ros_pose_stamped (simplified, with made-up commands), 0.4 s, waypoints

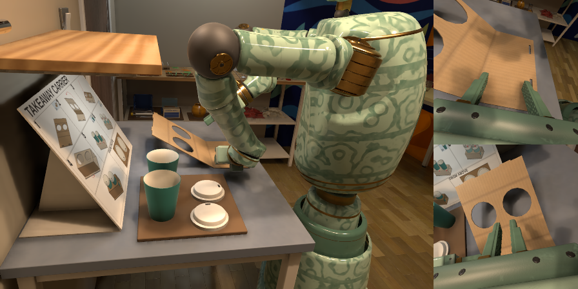R 439 60 112, 70 32 -64, 31 -94 -13, 16. L 353 116 17, 34 -77 -54, -91 -41 0, 62. Base. Camera 212 959 437, 19 -89 -40, -97 -24 8
right_pose: {position: {x: 0.4395, y: 0.0602, z: 0.1119}, orientation: {x: -0.897, y: -0.117, z: -0.407, w: 0.125}}
right_gripper: {position: 0.0158}
left_pose: {position: {x: 0.3535, y: 0.1159, z: 0.0173}, orientation: {x: 0.736, y: -0.479, z: 0.401, w: 0.261}}
left_gripper: {position: 0.0622}
base: {forward: 0.0000, left: 0.0000, turn_left: 0.000}

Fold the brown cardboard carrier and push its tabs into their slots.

right_pose: {position: {x: 0.5046, y: 0.0188, z: 0.1008}, orientation: {x: -0.943, y: 0.135, z: -0.181, w: 0.243}}
right_gripper: {position: 0.0160}
left_pose: {position: {x: 0.3545, y: 0.1169, z: 0.0054}, orientation: {x: 0.745, y: -0.482, z: 0.386, w: 0.254}}
base: {forward: 0.0000, left: 0.0001, turn_left: 0.000}
